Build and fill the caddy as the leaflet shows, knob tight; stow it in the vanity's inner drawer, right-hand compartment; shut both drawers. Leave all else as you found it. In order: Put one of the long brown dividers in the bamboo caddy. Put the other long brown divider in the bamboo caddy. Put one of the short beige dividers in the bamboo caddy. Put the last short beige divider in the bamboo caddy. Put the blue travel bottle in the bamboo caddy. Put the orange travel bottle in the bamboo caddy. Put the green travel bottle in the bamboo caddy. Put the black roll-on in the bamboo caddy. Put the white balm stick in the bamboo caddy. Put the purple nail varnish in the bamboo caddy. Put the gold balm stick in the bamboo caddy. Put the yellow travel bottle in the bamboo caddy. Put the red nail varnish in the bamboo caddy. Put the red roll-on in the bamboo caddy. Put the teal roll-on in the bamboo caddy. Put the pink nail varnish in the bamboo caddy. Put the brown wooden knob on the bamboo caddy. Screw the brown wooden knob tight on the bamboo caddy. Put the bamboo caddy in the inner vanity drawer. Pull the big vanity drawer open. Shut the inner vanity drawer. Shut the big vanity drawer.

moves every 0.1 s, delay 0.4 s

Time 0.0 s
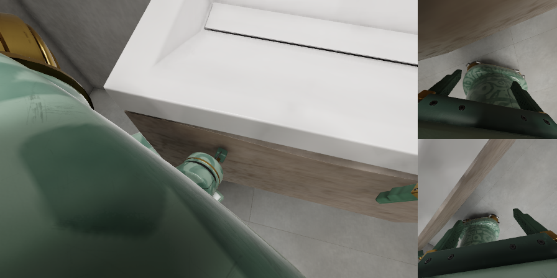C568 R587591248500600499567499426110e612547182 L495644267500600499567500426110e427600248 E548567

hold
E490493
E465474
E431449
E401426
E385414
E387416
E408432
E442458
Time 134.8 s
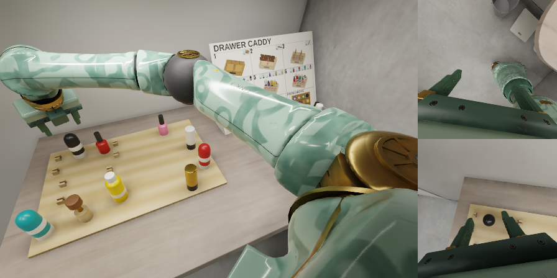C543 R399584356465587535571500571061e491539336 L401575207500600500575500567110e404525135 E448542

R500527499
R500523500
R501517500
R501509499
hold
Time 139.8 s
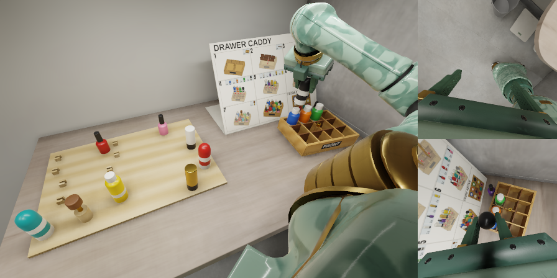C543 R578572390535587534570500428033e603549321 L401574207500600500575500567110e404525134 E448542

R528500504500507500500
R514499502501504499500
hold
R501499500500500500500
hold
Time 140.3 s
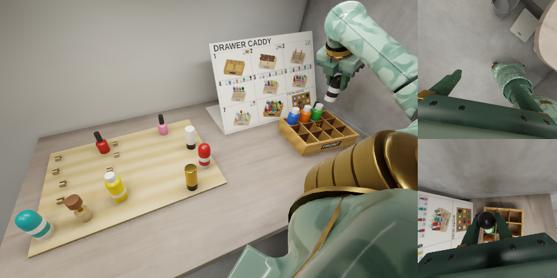C543 R603573395542587525552500414033e605551318 L401575207500600500575500567110e403525134 E448542

R500500500500500500500
R500501499
R500507500
R500516500
R499524500
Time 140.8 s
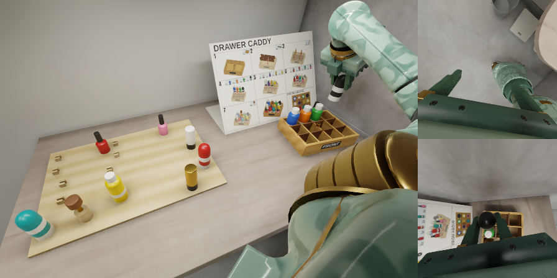C543 R605573395543587525550500413033e604551318 L401575207500600500575500567110e403525134 E448542

R499529500e501511495
R500531500
R500531500
R500529500
R500526499e501507495
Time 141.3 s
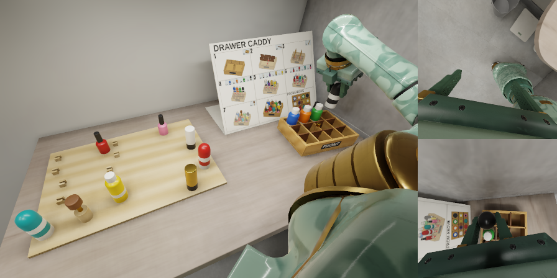C543 R605581396544586525550500413033e605552317 L401575207500600500575500567110e404525135 E448542

R500520499e500507497
R500513500e500504498
R500506499
hold
hold
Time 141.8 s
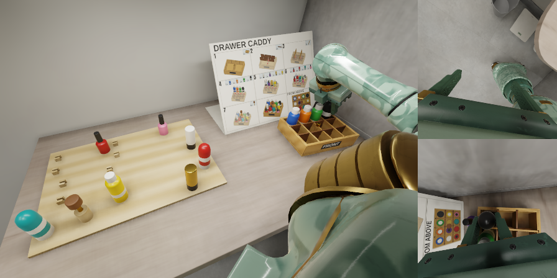C543 R605597396544586525550500413033e606557314 L401575207500600500575500567110e404525134 E448542

hold
R501501500500500500510
hold
hold
hold
R500494500
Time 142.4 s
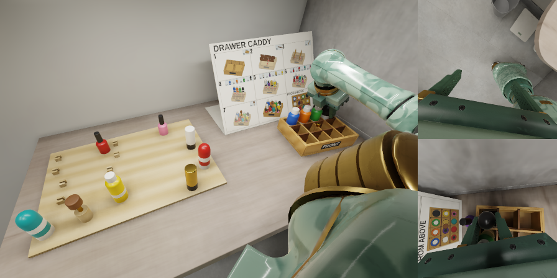C543 R605599396544586525550500414033e606558314 L401575207500600500575500567110e404525135 E448542

R500485500
R498473499500500501513
R495462498499500501500e498493506
R483465496498498501500
R464481492497496503500
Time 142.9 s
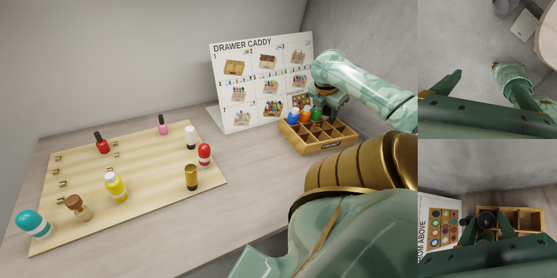C543 R605599396544586526550500414043e606558314 L401575207500600500575500567110e404525135 E448542

R452494488496494504500
R447499487495493504500e494489512
R447501487494494505500e492491514
R447502486494494505500e491490515
R446501486495493505500e490490516
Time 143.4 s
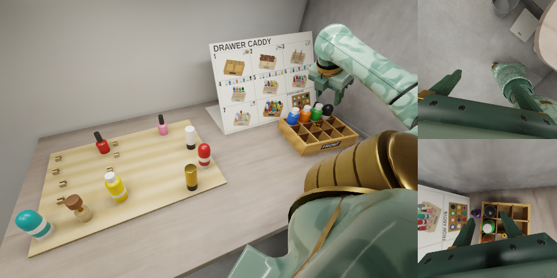C543 R597584394540588525553500415056e605553317 L401575207500600500575500567110e403525135 E448542

R447501486495493505500e487490518
R447501486494494506500e485491519
R447501486494494506500
R447501486495493505500
R446501485495493505500
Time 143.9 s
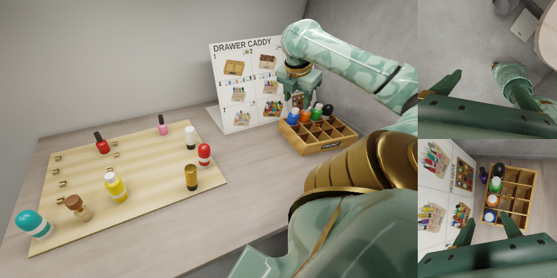C543 R568584386530593521563497423056e601547324 L401575207500600500575500567110e403525135 E448542

R447500486495494505500
R447500486495494506500
R448500486495493506500
R448501486494493505500
R447501485494493505500
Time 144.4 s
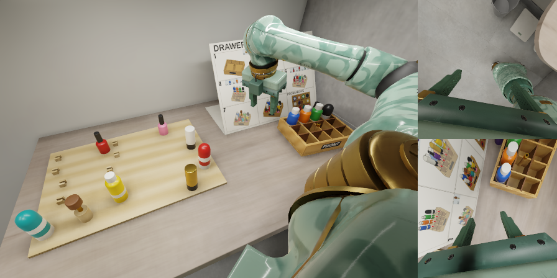C543 R539584379519597516573497431056e591542335 L401575207500600500575500567110e404525135 E448542

R446500486495494506500
R448499486496494506500e466490514
R451499486496494505500
R459499489496495504500
R470500492497496504500
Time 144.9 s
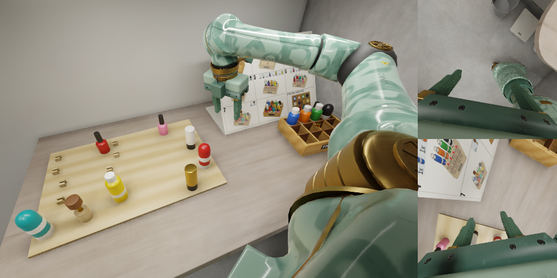C543 R511585371509599508581497441056e574537345 L401575207500600500575500567110e404525135 E448542

R482500495
R493500498499499501500
hold
hold
hold
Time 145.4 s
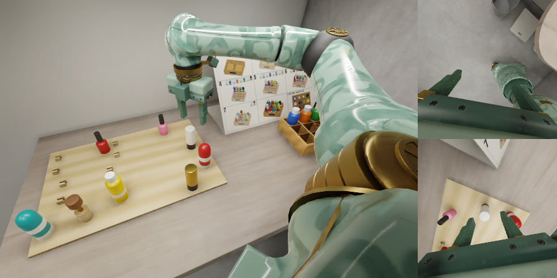C543 R487585365501600501586499449056e558534351 L401575207500600500575500567110e404525134 E448542

R500499500
R500500500
R500507499
R500514499
R499519500
R500521500
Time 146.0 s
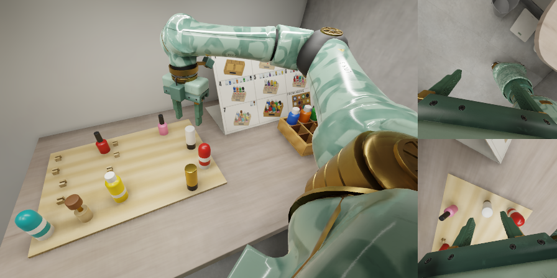C543 R485585365501600500587499450056e556534351 L401575207500600500575500567110e404525135 E448542

R500519499
R501514499
R500507500
hold
hold
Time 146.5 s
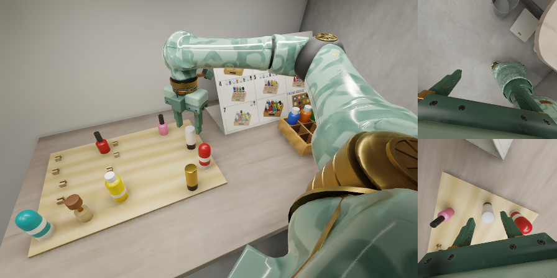C543 R485594364501600500587499450056e556536351 L401575207500600500575500567110e404525134 E448542

R501499499500500501460
R501500499500500501460
R500500500500500500460
R500500500500500500471
R501498500
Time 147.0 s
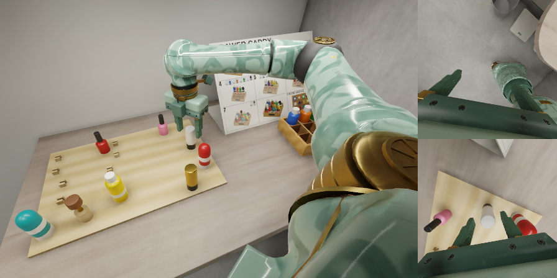C543 R485597364500600500587500450056e556538352 L401575207500600500575500567110e404525134 E448542

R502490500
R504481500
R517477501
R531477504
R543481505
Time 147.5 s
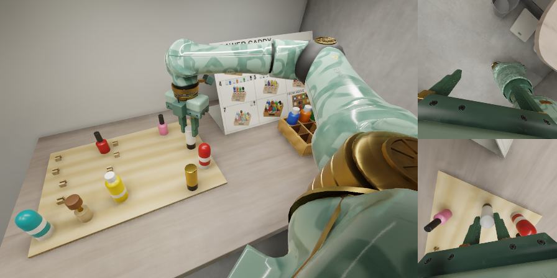C543 R485596364500600500587500450028e556538351 L401575207500600500575500567110e404525134 E448542

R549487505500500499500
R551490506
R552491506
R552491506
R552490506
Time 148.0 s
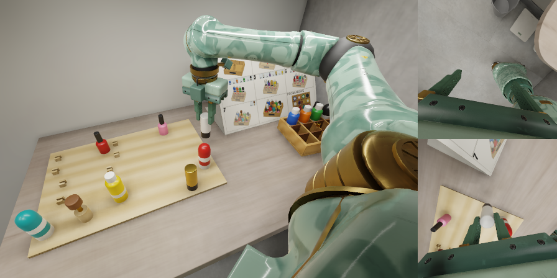C543 R500585366499600500587501450029e567536348 L401574207500600500575500567110e404525134 E448542

R552490506
R552491506
R552491506
R551491505
R552491505
